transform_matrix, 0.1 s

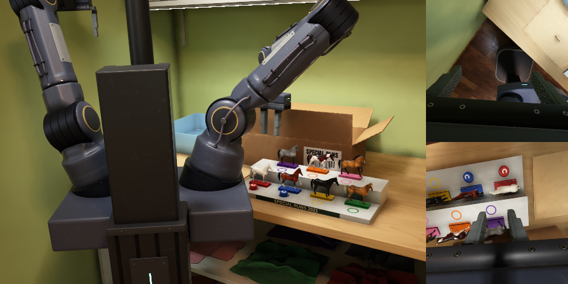R 271 -339 194, -4 4 -100, 65 76 0, 33. L 457 264 504, 0 0 -100, 0 -100 0, 110. Base. Camera -997 -122 565, 95 -3 -30, -4 -100 -4
right matrix: -0.761 0.648 -0.044 0.271 0.646 0.762 0.042 -0.339 0.061 0.004 -0.998 0.194; gripper: 0.033
left matrix: 1.000 0.000 -0.003 0.457 0.000 -1.000 0.000 0.264 -0.003 0.000 -1.000 0.504; gripper: 0.110
base: 0.000 0.000 0.000

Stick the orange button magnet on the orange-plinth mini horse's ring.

right matrix: -0.731 0.680 -0.051 0.291 0.679 0.733 0.049 -0.377 0.071 0.002 -0.998 0.227
left matrix: 1.000 0.000 -0.001 0.457 0.000 -1.000 0.000 0.264 -0.001 0.000 -1.000 0.504
